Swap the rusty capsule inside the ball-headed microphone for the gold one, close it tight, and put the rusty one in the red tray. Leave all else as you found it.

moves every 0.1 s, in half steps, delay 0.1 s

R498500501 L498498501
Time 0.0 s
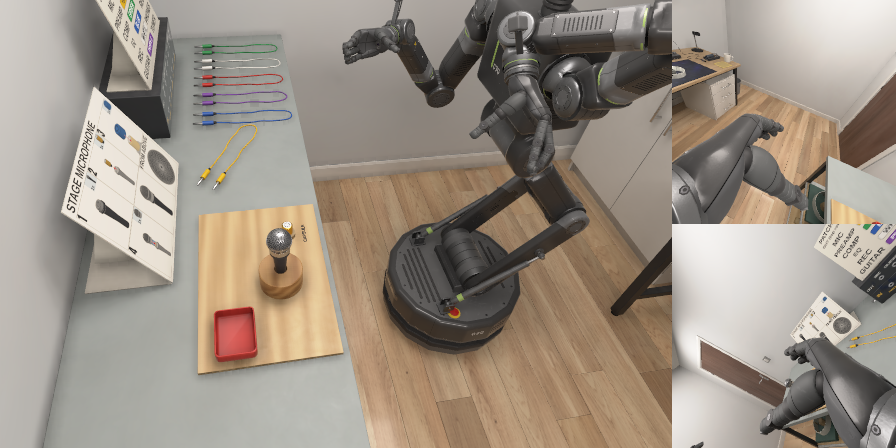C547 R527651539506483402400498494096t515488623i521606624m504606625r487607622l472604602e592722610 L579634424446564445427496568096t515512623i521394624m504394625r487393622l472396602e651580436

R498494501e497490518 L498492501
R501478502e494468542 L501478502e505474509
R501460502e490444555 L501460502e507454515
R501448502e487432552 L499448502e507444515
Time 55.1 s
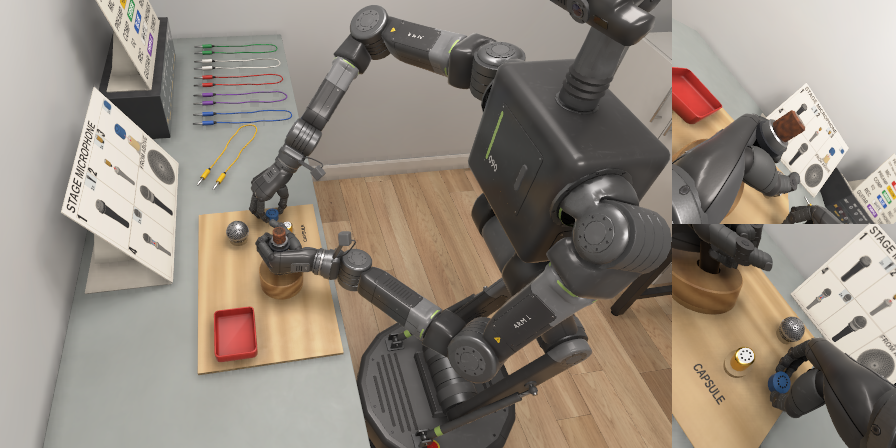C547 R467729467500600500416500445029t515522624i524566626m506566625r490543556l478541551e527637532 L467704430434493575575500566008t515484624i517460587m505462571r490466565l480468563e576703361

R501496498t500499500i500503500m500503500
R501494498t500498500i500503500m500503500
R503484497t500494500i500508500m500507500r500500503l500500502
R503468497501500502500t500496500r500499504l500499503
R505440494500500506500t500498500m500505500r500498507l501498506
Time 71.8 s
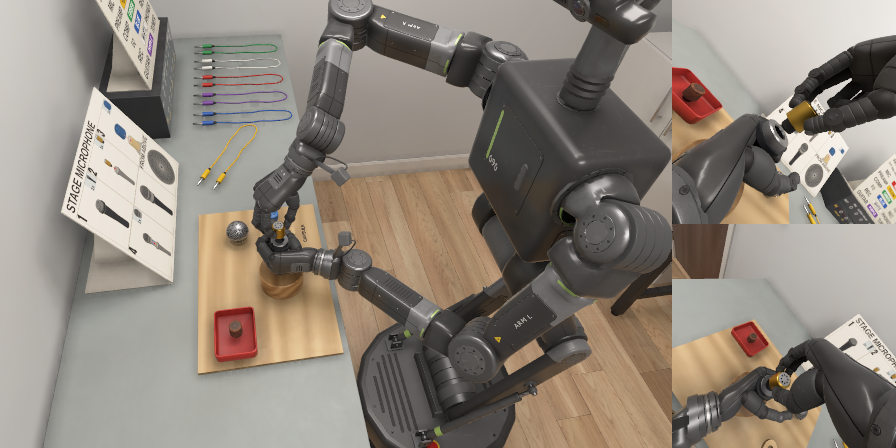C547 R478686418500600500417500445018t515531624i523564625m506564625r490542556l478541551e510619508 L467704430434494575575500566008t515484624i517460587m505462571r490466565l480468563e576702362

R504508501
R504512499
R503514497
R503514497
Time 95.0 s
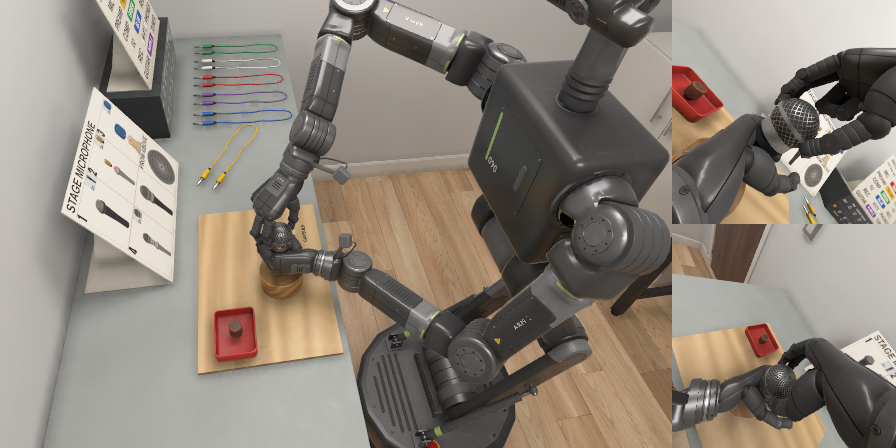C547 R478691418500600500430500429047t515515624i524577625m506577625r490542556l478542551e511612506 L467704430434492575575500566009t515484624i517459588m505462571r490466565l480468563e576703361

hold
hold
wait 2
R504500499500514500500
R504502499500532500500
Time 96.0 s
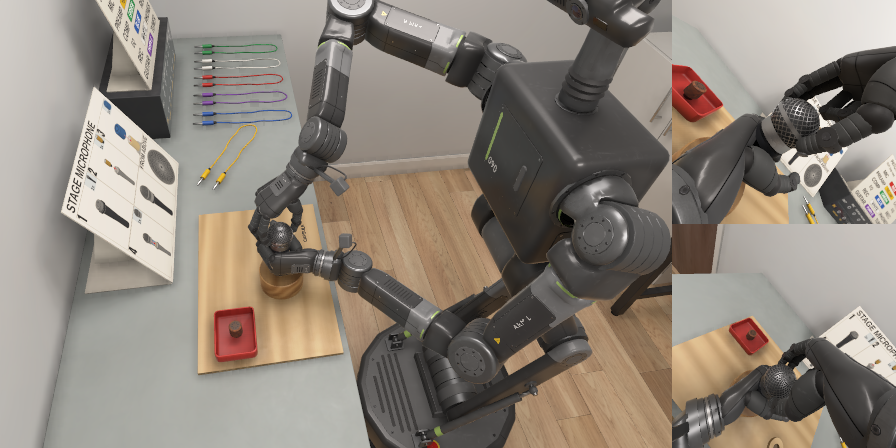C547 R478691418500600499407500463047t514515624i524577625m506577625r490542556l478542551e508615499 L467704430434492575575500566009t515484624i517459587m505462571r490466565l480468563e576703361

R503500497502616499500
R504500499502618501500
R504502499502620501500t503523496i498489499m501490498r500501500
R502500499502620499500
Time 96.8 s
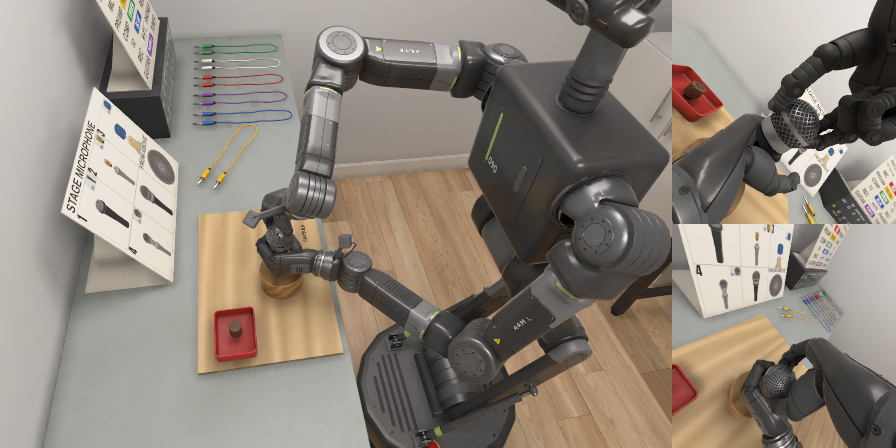C547 R478691418500600500467500594047t514515624i523577626m507577625r490543556l478542551e505620463 L467704430435492575575499566009t515484624i517459587m505462571r490466565l480468563e576704361

R502500499500620500500 Li501497499
R500500500500620500500
R501502502500620500500t504523496i498489498 Li501498499
R502502501498620501500 L502498499
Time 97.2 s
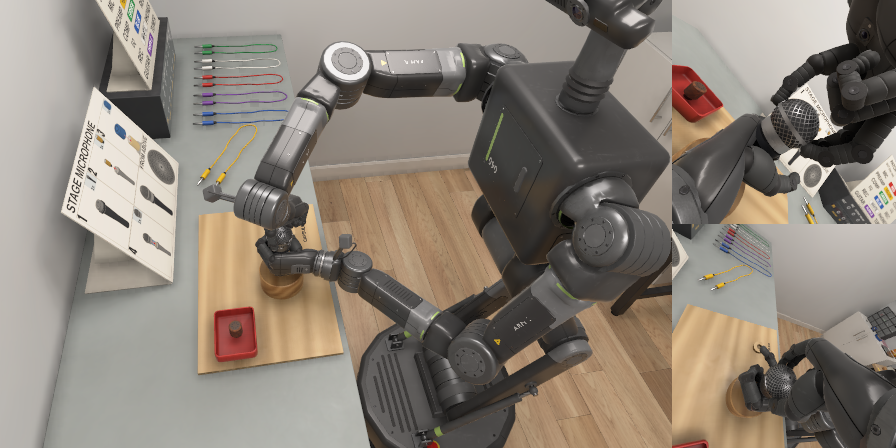C547 R478691417500600500546500589047t514515624i523577626m507577626r490543556l478542551e507625456 L467704429434492575575499566010t515484624i518456586m505462571r490466565l480468563e576704362

R502502501498620501500
R501502502498620501500
R501502504500620500500
R501502504500622500500e488506591
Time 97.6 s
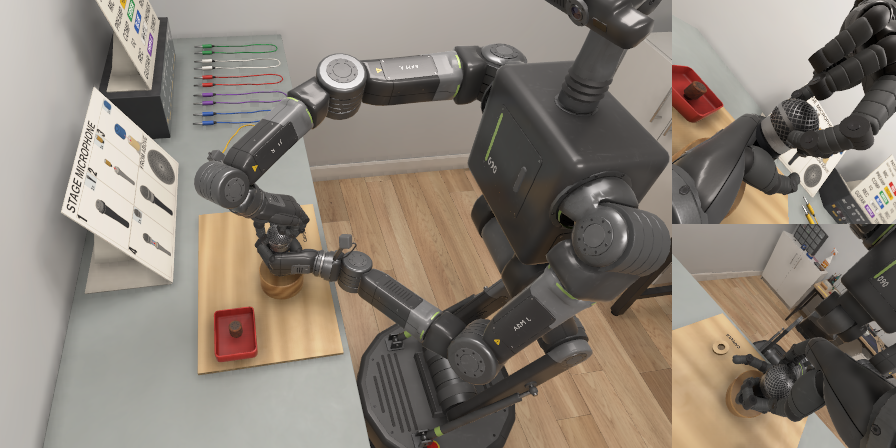C547 R478691417499600500596500527047t514515624i523578625m507577626r490543556l478542551e505629463 L467704429434492575575500566011t515485624i518455586m505462571r490466565l480468563e576704361

R501502502498622501500
R501500502498622501500
R501500504498620501500
R501500502498618501500
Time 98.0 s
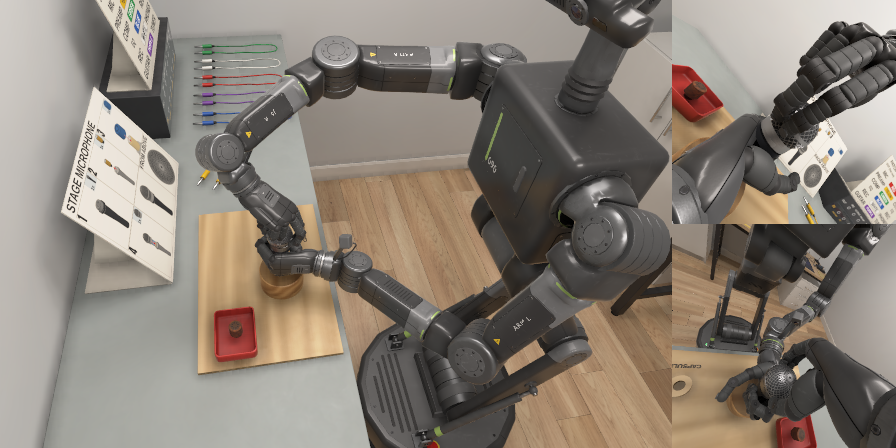C547 R478691417500600501585501448047t514515624i523578625m507577626r490543556l478542551e504628486 L467704430434491575575500566011t515484624i518455586m505462571r490466565l480468563e576704361

R502500501498606501500
R502500501498590501500
R502500501498568501500
R502502499498550501500
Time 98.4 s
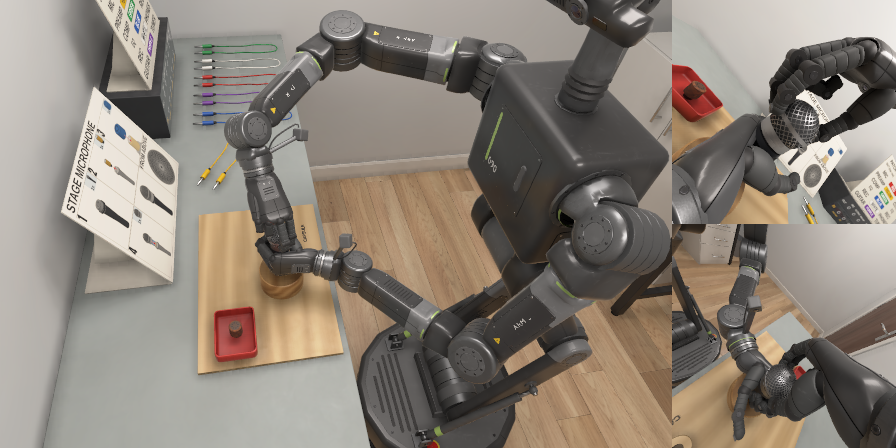C547 R478691418500600501533501406047t515515624i523578625m507577626r490543556l478542551e508624502 L467704430434492575575500566011t515485624i518455586m505462571r490466565l480468563e576704361

R502502499498528501500
hold
hold
hold
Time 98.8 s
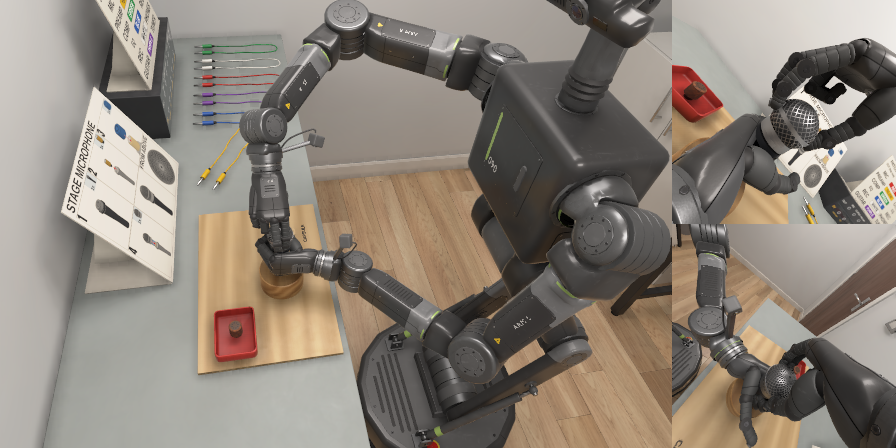C547 R478691417500600500517500401047t515515624i523578625m507577626r490543556l478542551e509623505 L467704429434492575575500566011t515484624i518455586m505462571r490466565l480468563e576704361

hold
R504498499
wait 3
R502500499t503520496i500489498m499490497
R502502499500498500500t501509499i500495499m499496499
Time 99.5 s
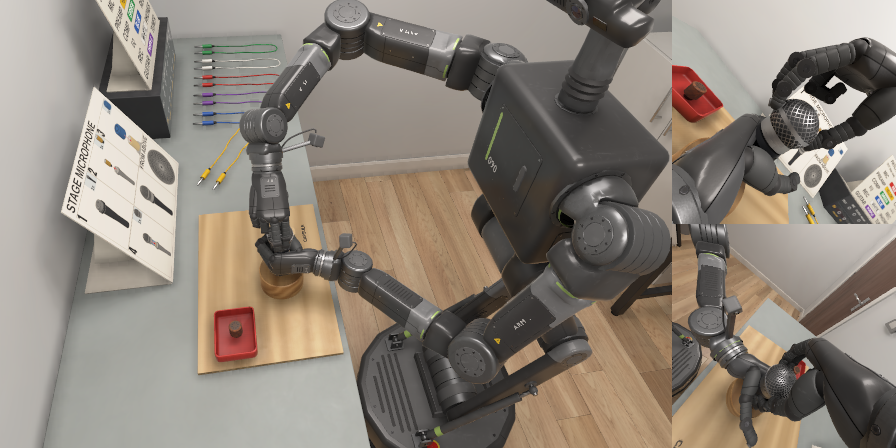C547 R478691417500600500517500401047t515515624i523578625m507577626r490543556l478542551e509623505 L467704429434492575575500566011t515485624i518455586m505462571r490466565l480468563e576704362

R504502499500494500500t500499500i499500500m501500500
R503502497500490500500i499501500m501501500
R503500497500482500500t500498500i500502500m501502500
R502498499500472500500t500498500i500502500m500502500
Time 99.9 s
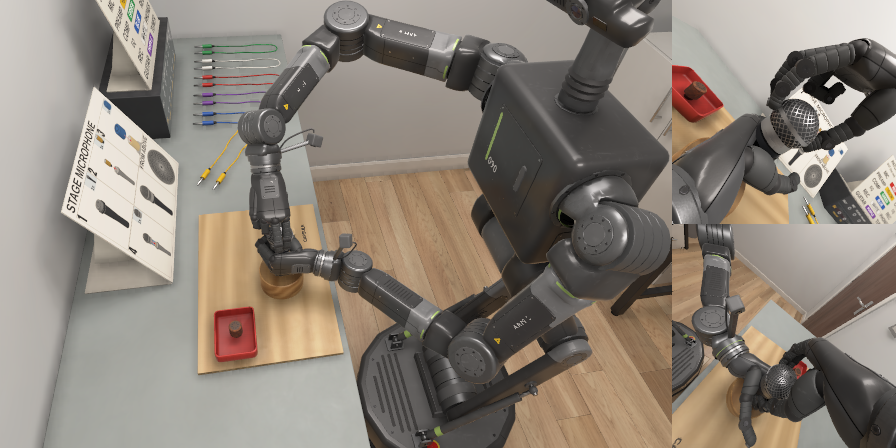C547 R478691417500600500524500403052t515513624i523580625m507579626r490543556l478542551e509624503 L467704429434492575575500566011t515484624i518455586m505462571r490466565l480468563e576704362

R502496499501452502500t500496500i500504500m500504500
R501498498501434502500t500493500i500507500m500507500r500498503l500499504
R501498496500410500500t500495500m499506500r500497504l500499503
R503498497502392499500i501503500r500498507l501498506
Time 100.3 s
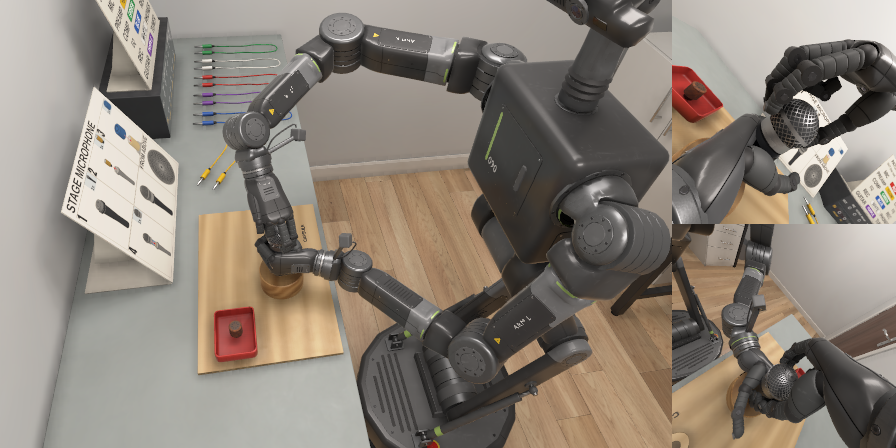C547 R478692418500600500562500422064t515508624i523586625m507586626r490541558l478541553e506628494 L467704429434492575575500566011t515484624i518455586m505462571r490466565l480468563e576704361

R503496497502382499500m499501500r500500504l501499503
R503496497500380500500r500500503
R503496497500382500500r500500502l500500502
R504498499501382502500r500499503
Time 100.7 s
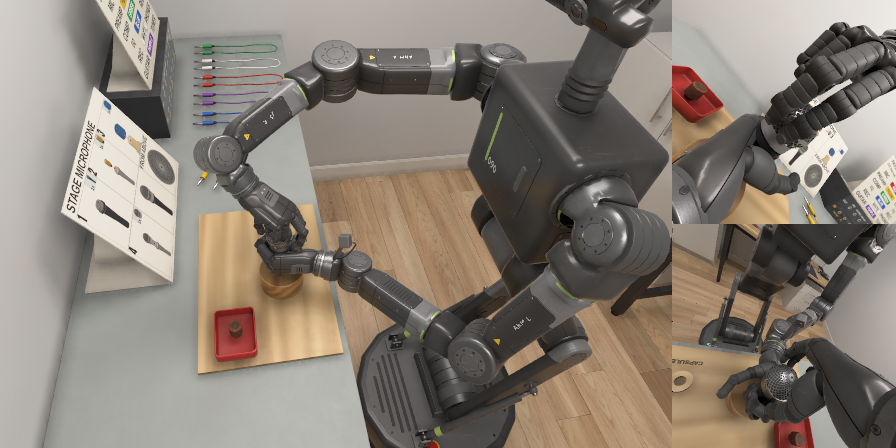C547 R478691417501600499600499491065t515507624i524587625m506587626r490540563l478540557e504631470 L467704429434492575575499566011t515485624i518455586m505462571r490466565l480468563e576704361

R502498501502380501500r500500502
R502496501502382501500r500500502l500500502
R502496499501382502500
R502496499501380502500l501500501e506452479
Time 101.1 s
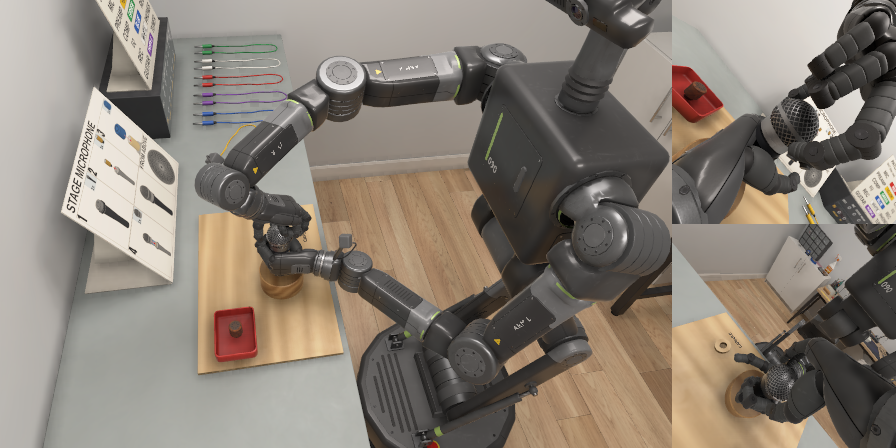C547 R478691417501600499575500567065t515507624i524587625m506587626r490540566l478539559e506628457 L467704429434492575575499566011t515484624i518455586m505462571r490466565l480468563e576704362

R500496500501380502500
R501496502501382502500e501444510
R502498501500382500500
R502498501500384500500
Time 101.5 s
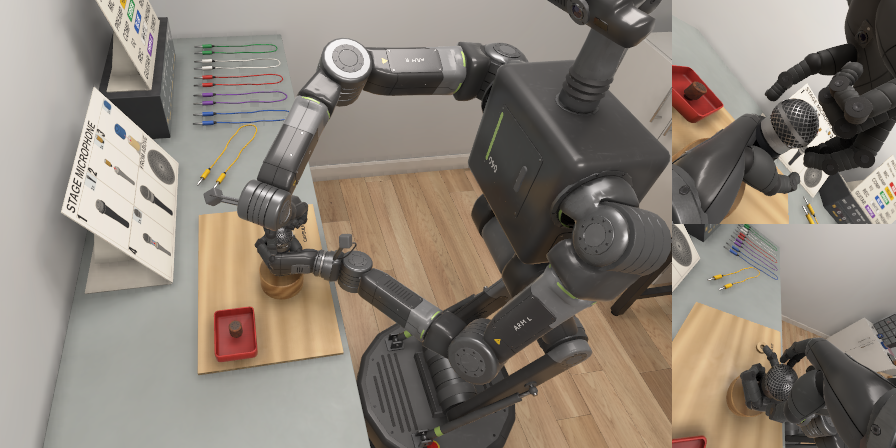C547 R478691417500600500491500600065t515507624i524587625m506587626r490540566l479540559e507617458 L467704429434492575575499566011t515484624i518455586m505462571r490466565l480468563e576703361

R502498499500384500500
R502498499500382500500
R504498501500382500500e497476574
R504498501500382500500
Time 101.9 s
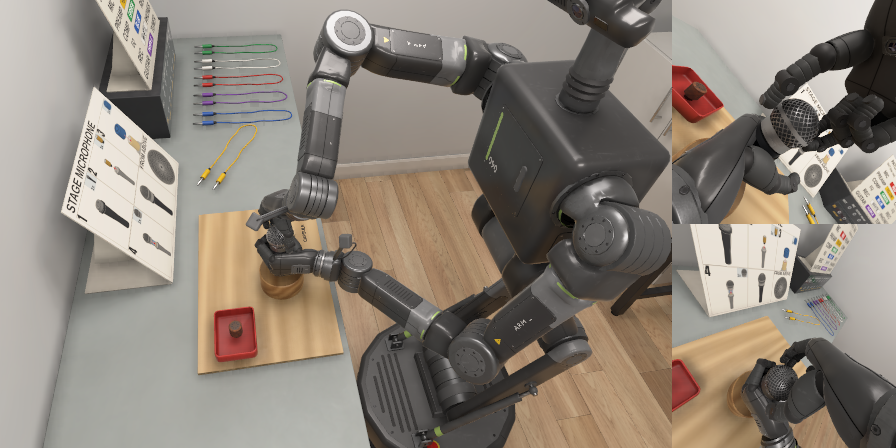C547 R478691417500600500428500569065t515507624i524587625m506587626r490540566l479540559e506610470 L467704429434492575575500566011t515484624i518455586m505462571r490466565l480468563e576703361

R502498501500382500500
R502496499500384500500
R502496499500382500500
R502498499498384501500
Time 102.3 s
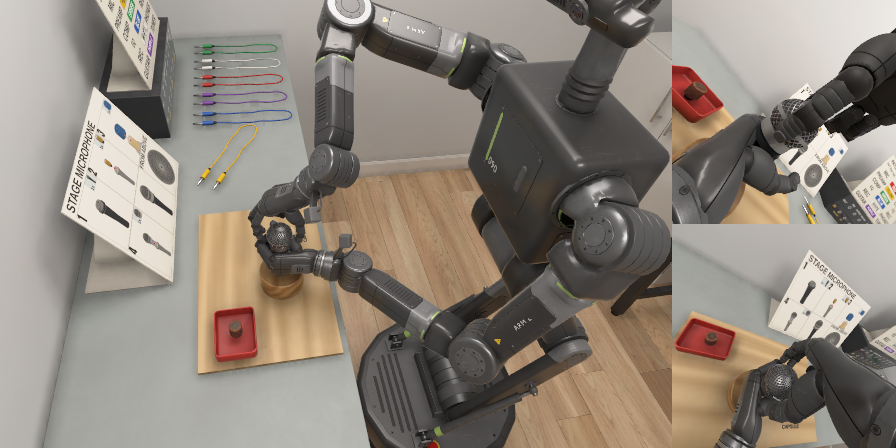C547 R478691417501600501400501495065t515507624i524587625m506587626r490540566l479540559e508607489 L467704429434492575575500566011t515484624i518455586m505462571r490466565l480468563e576704361

R502498501498396501500
R502498501498412501500
R500496500498434501500
R499496498500454500500e507510529
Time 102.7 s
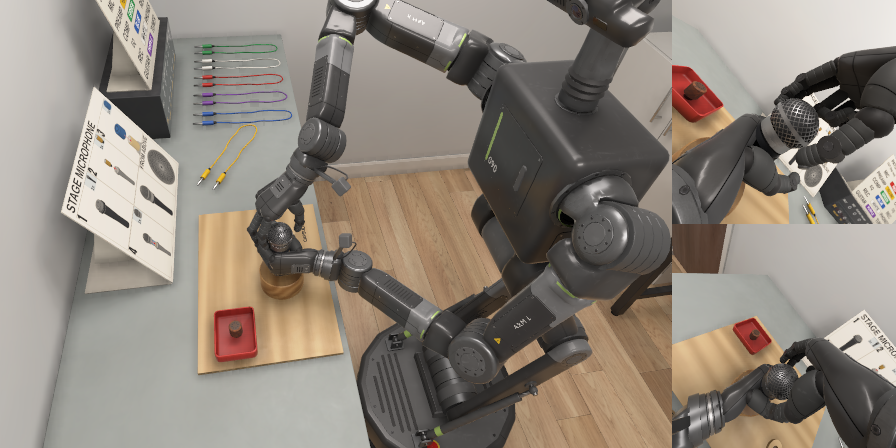C547 R478691418500600500422500437065t515507624i524587625m506587626r490540566l479540559e511606502 L467704430434492575575500566011t515484624i518455586m505462571r490466565l480468563e576704361

R501498498500474500500
hold
hold
hold
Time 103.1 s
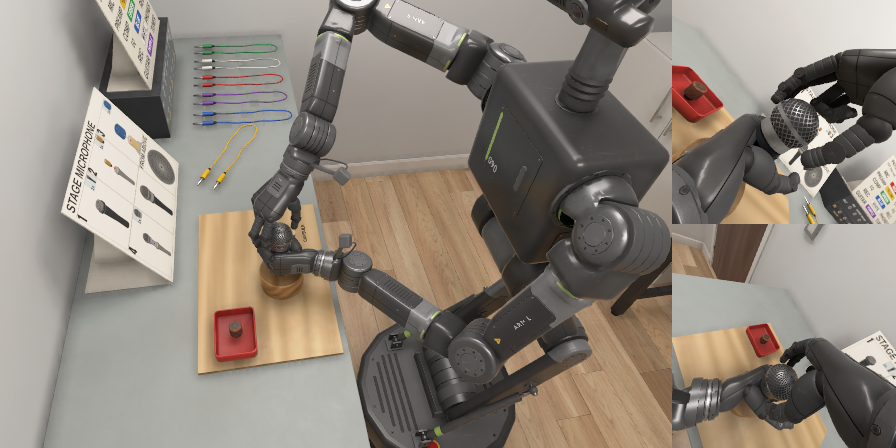C547 R478691417500600500430500429065t515507624i524587625m506587626r490540566l479540559e511608504 L467704429434492575575500566011t515484624i518455586m505462571r490466565l480468563e576703361

hold
R501498498500502500500t500503500i500497500m500497500
Rt500505500i500495500m500495500
R503496497500504500500i500495500m500495500
R504496499500506500500t500504500i500495500m500495500
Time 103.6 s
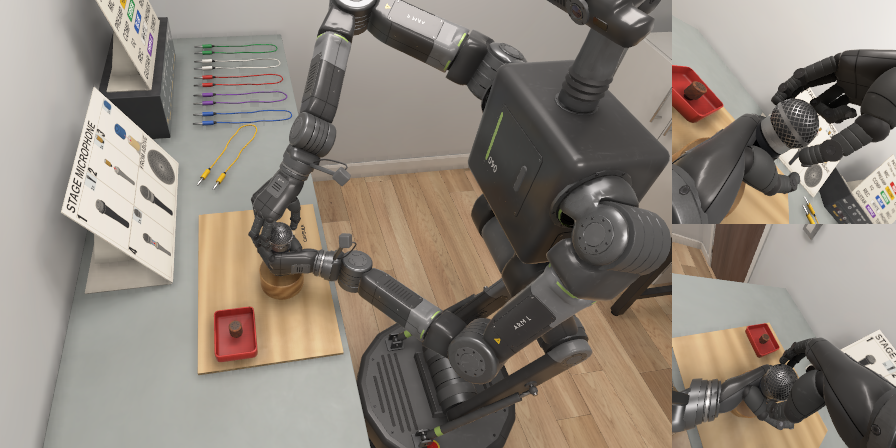C547 R478691417500600500429500430057t515511624i524583625m506583626r490540566l479540559e511608504 L467704429434492575575500566011t515484624i518455586m505462571r490466565l480468563e576703361

R504498499500508500500t500504500i500495500m500495500
R502498499500510500500t500504500i500495500m500495500
R502498499500512500500t500504500i500495500m500494500
R504498499500518500500t500502500i500499500m500498499
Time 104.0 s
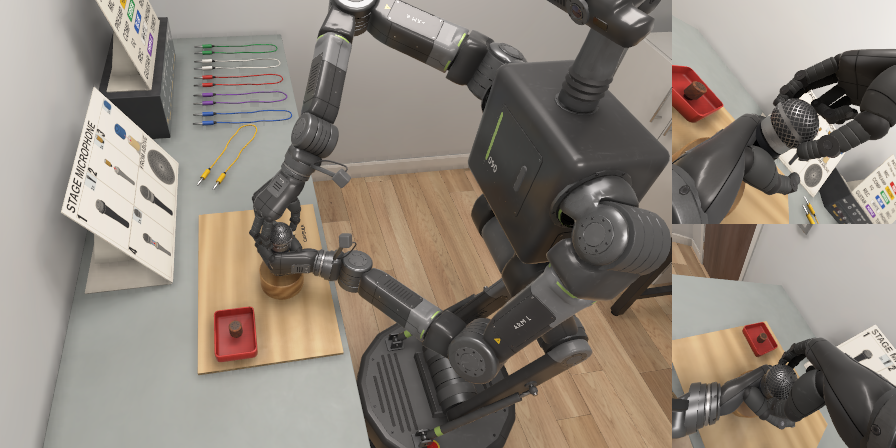C547 R478691417500600500424500436050t515513625i524578626m506578626r490540566l479540559e511609504 L467704430434492575575500566011t515485624i518455586m505462571r490466565l480468563e576703362

R504498499501532502500t501511499i499495499m500495498r500500498l500500499
R503498497501546502500t502520497i499491499m500492497r500500497l500500497
R503498497502564499500t502522496i499489498m500490497e486506460
R501498498502582499500t502522496i499488498m500488497r500500497
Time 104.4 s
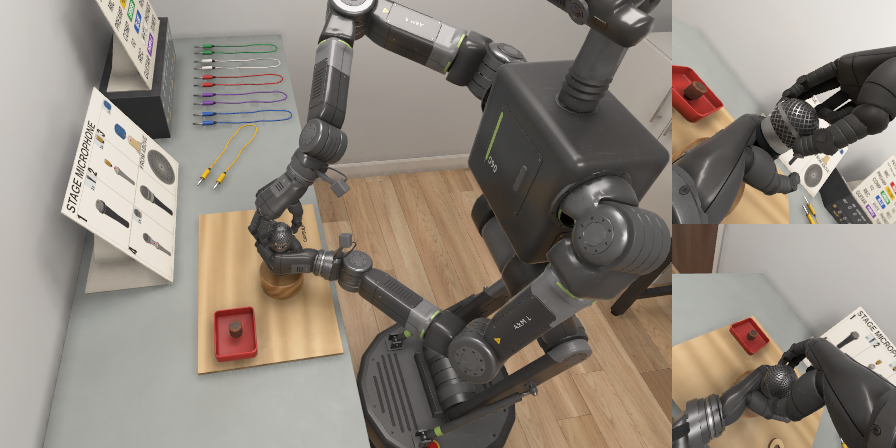C547 R478691417500600500409500460047t514515624i524578625m506578625r490540563l479540557e509610499 L467704430434492575575500566011t515484624i518455586m505462571r490466565l480468563e576704361

R501498498500602500500r500500497l501501498e480502414
R501498498501616502500t503522496i498488498l501501498
R502498499500624500500r500500497l501501498
R504498499502626499500l500500498
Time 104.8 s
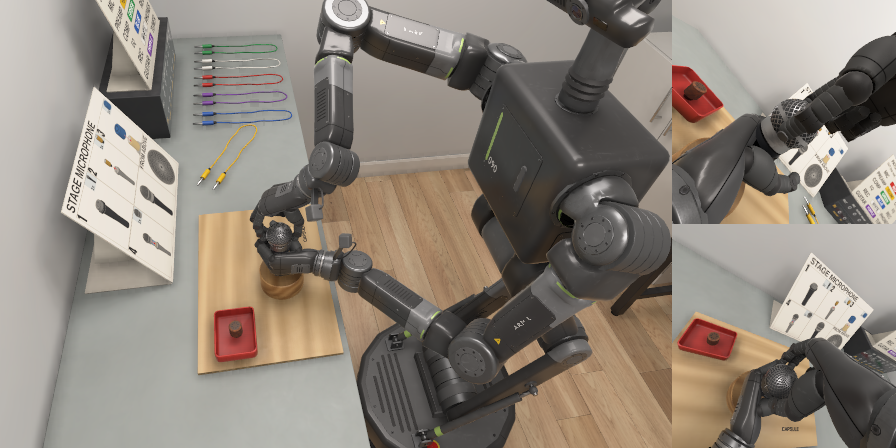C547 R478692417500600499406500534047t515515624i524577625m506577625r490540561l479541555e506612482 L467704429434492575575499566010t515484624i518455586m505462571r490466565l480468563e576704361

R502498499502624499500r500501497l500500498
R502498499502624499500
R502498499502626499500r500501498l500501498e504534424
R504498501502626499500e508524429
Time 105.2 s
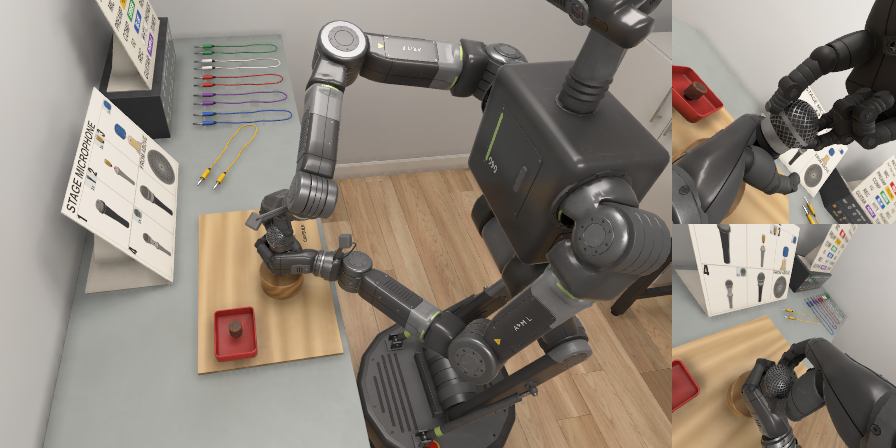C547 R478692417501600500464500593047t515515624i524577625m506577625r490541558l479541552e505619465 L467704429434492575575499566011t515484624i518455586m505462571r490466565l480468563e576704361

R504498501501626502500e509518439
R502498499501624502500m500489498r500501499e510518451
R500498500500624500500
R501498502500624500500
